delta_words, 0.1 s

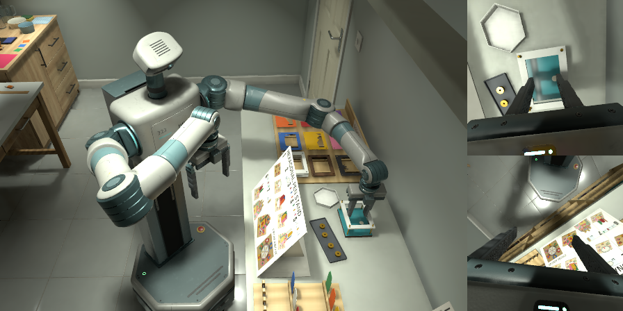R -98 891 861, 0 100 0, 71 0 71, 128. L 459 1160 945, 0 99 14, 100 0 2, 51. Base. Camera 1227, -2 67 75, 100 3 0

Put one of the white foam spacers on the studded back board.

R right 0 tipaway 0 L left 1 down 3 open 3 B500500500
